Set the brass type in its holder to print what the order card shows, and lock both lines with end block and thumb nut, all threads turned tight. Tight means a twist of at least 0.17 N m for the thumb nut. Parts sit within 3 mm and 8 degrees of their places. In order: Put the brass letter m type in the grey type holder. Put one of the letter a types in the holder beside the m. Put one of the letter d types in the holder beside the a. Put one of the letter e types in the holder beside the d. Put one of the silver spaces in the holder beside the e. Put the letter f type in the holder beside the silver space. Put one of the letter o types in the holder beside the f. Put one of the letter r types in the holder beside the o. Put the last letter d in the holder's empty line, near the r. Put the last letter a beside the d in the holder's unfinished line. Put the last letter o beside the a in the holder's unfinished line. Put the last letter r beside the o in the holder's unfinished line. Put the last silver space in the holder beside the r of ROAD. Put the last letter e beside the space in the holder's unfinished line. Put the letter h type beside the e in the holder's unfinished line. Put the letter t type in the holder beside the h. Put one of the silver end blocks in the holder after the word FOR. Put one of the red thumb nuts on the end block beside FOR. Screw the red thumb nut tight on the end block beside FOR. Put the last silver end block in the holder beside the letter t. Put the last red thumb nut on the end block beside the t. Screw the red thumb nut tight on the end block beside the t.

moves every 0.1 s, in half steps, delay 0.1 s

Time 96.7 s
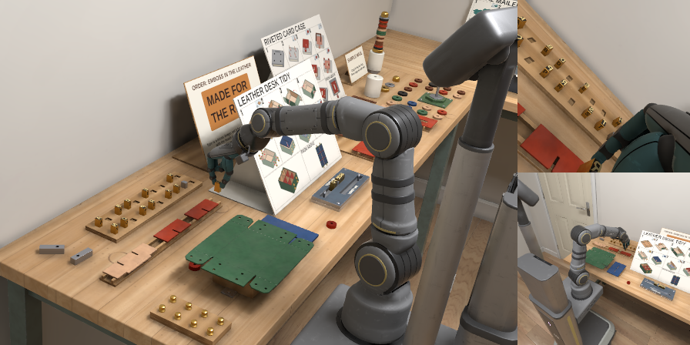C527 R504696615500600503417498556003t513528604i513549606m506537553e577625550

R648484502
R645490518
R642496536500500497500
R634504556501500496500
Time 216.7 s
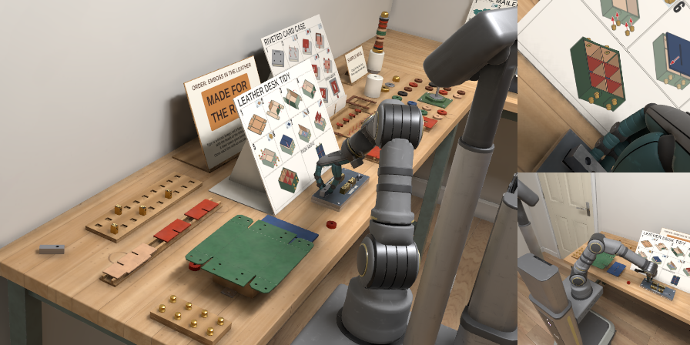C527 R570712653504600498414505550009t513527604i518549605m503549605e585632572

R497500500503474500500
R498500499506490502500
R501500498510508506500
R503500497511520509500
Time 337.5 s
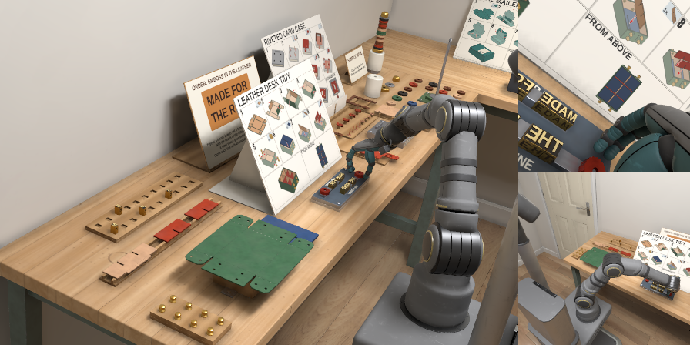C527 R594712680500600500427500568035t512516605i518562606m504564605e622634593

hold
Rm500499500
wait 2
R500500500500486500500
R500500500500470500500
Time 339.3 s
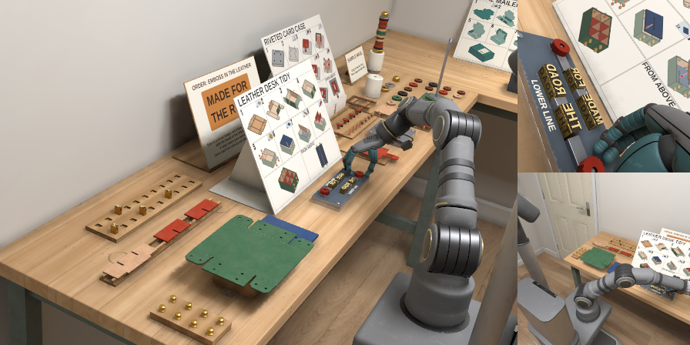C527 R594712680500600500400500502032t513517604i518562606m503562605e627645606

R499500502500468500500
hold
hold
R498500499
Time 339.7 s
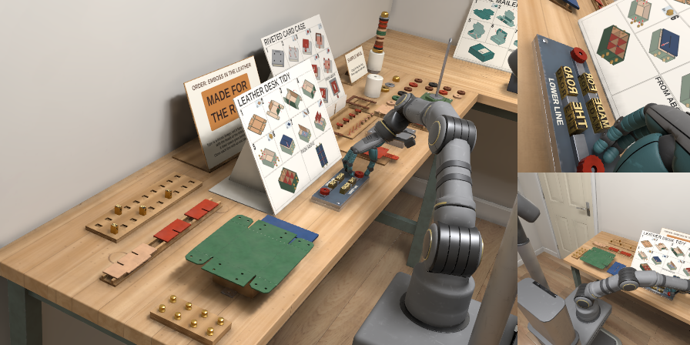C527 R594712680500600500401500485032t513517604i518562606m503562605e626650610

hold
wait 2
Rt500505500i500494500m500495500
hold
Rt500505500i500494500m500495500
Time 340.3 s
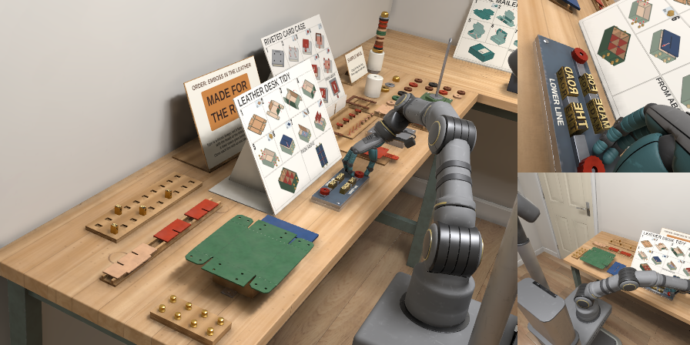C527 R594712680500600500401500485027t513519604i518559606m503559605e626650610

Rt500499500i500494500m500495500
R499498502500502500500t500499500i500494500m500495500
Ri500497500m500495500
Ri500499499m500495500
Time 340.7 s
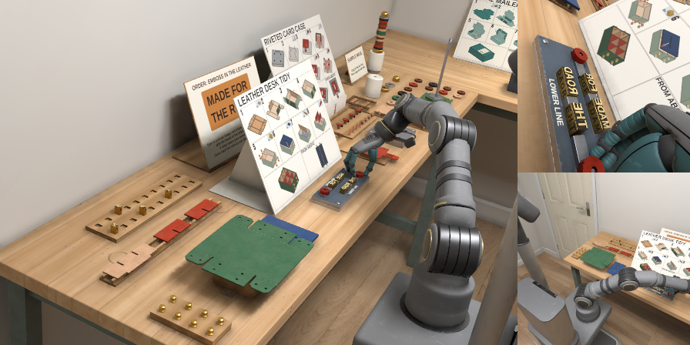C527 R594712680500600500401500485021t513519605i518553606m503553605e626650610

R500500500i500500499m500495500
Rt500506499i500494498m500499499
R500500500500504500500t501516496i499487496m500496497
R500500500500512500500t502522494i499484495m501494497
R500498500500524500500t502520494
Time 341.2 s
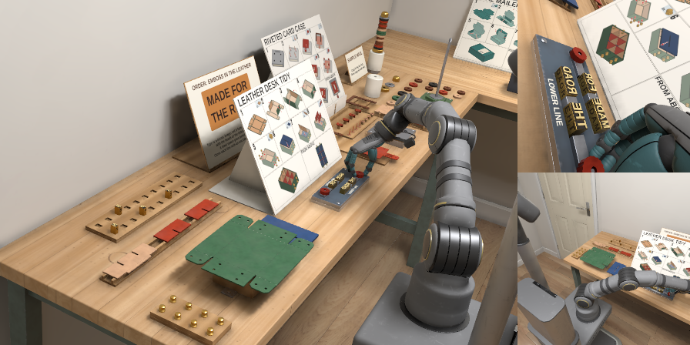C527 R594712680500600500401500486018t513521604i518552605m503550605e626650610

R500498500500532500500t502520494
R500498500500538500500i498485494m500493497
R500500500500540500500t503521493
R502500501500540500500i498485494
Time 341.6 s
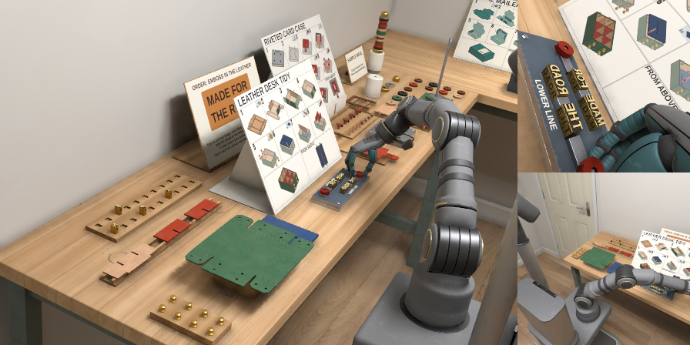C527 R594712680500600500400500504017t511522604i518551606m504550605e627646607

R500500500500540500500t505520494m500495498
R500500500500538500500t506519494
R500498500500528500500t507522493i500484494m500494497
Rt508524491i500482493m501493497
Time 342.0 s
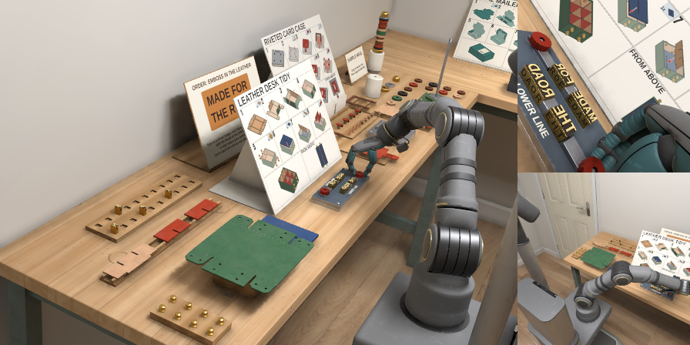C527 R594712680500600500403500525016t508522604i517551605m503550605e626641603

Rt510527490i499481492m501492496
hold
Ri499480491
Rt511527489
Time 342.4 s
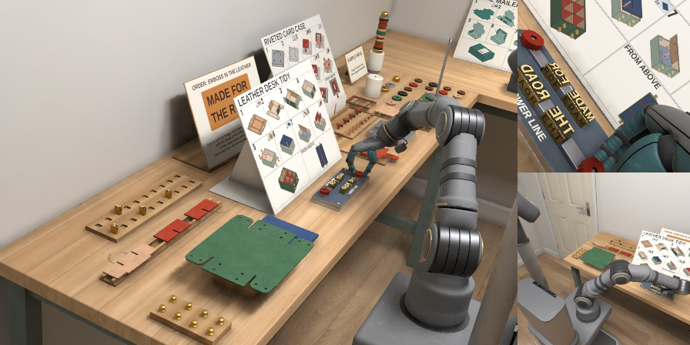C527 R594712680500600500404500529016t508522604i514551605m504550605e626640601

R500500500498506499500
R498500496498514499500
R498498496500518500500
R497498497500514500500
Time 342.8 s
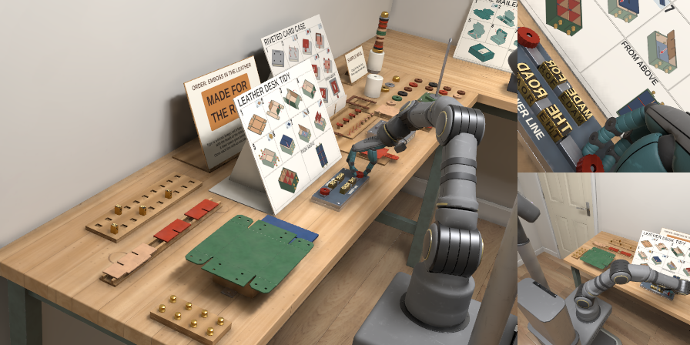C527 R595712680500600500406500533012t510524604i526548605m504550604e626640601

Rt511525489i491482491m500491496
hold
Rt514526489
Ri498480491m501493497
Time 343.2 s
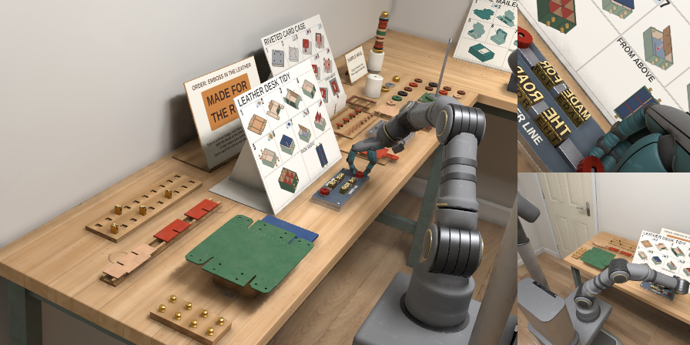C527 R594712680500600500407500538015t508523604i517551605m503549604e626639600

R500498497500502500500
R500500497500510500500
R498500493500518500500i495479490
R498498493498518499500
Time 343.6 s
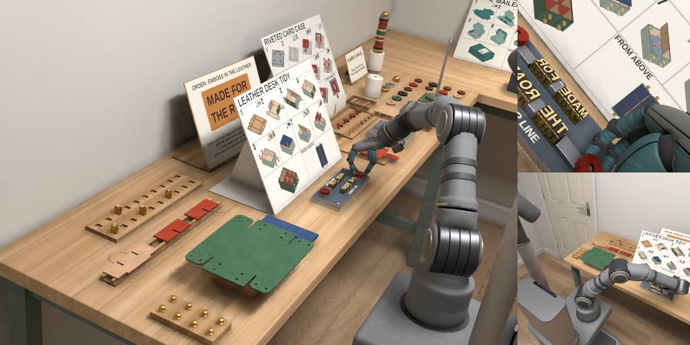C527 R595712681500600500408500540014t511523604i523550605m504548604e626639600

hold
Rt514527489i498479490m500495498
hold
hold
R497500495500510500500
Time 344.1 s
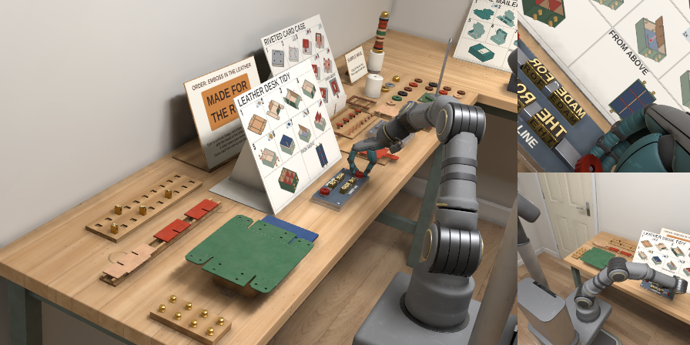C527 R595712681500600500411500546014t510523604i519552606m503548604e625637598

R497500495500518500500i498477489
R497498495500518500500
hold
Rt515527488i500478490m500496498
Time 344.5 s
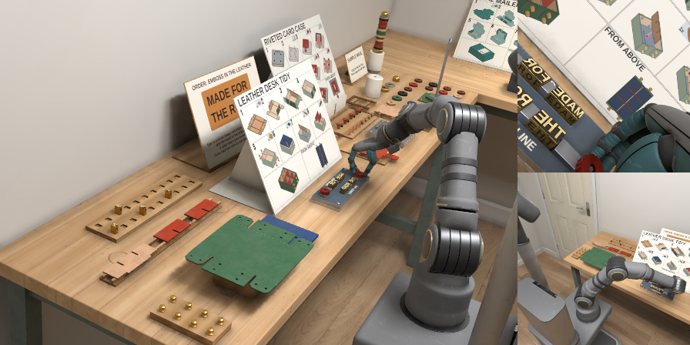C527 R595712681500600500414500551014t510523604i517552606m503548604e625636597

Rm500499500
hold
hold
R492498491499510502500
R491498492499520502500
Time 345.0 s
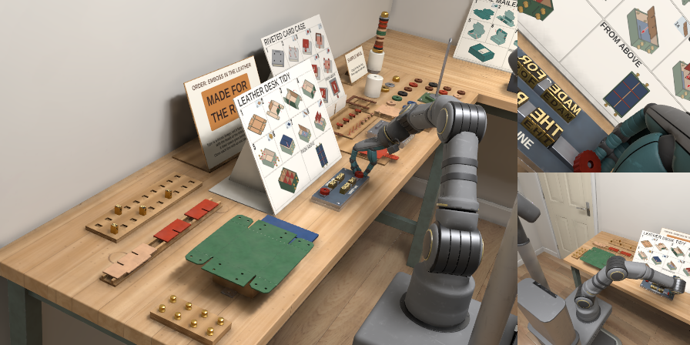C527 R596712681500600501416500554012t513525604i515553606m503546604e624636597

Rt512525489i501476489
R489498491498512499500
Rt512524490i500477490m500496498
Ri498476489
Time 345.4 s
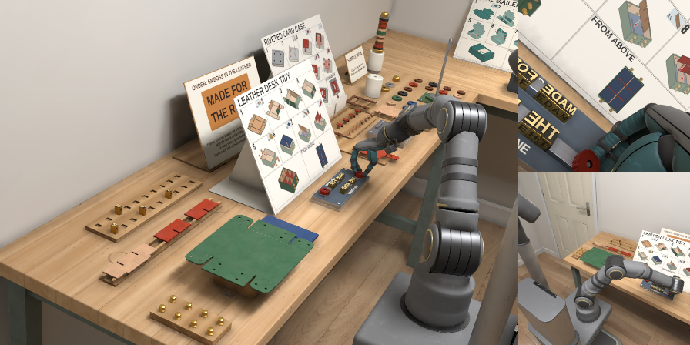C527 R596712681500600501421499561011t513525604i518553606m503546604e624635595

hold
hold
R489500488499508502500
R491500489499516502500
